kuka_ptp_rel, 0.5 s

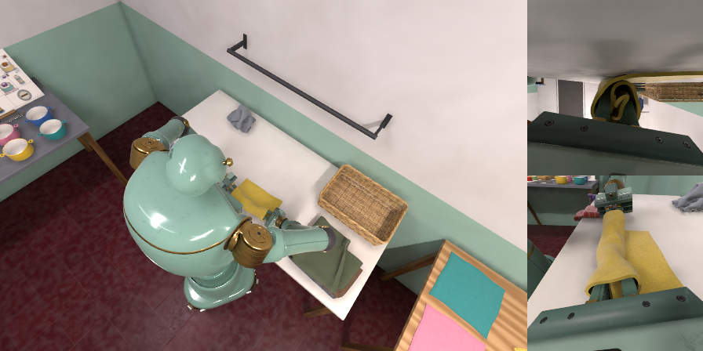R joints 63 34 -134 81 27 43 163, 316 -80 36, 1 92 -39, 97 9 24, 19. L joints 63 33 -135 82 29 42 163, 311 74 35, 0 -92 -40, 97 -9 22, 15. Torso joints 428. Base. Camera -129 -369 1288, 43 29 -86, 64 -77 6

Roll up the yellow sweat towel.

R: PTP_REL {A1 0.00, A2 0.23, A3 -0.51, A4 -0.99, A5 -0.86, A6 1.45, A7 0.08}
R: GRIP(19.2)
L: PTP_REL {A1 0.05, A2 0.26, A3 -0.51, A4 -0.86, A5 -0.83, A6 1.35, A7 0.08}
L: GRIP(18.6)
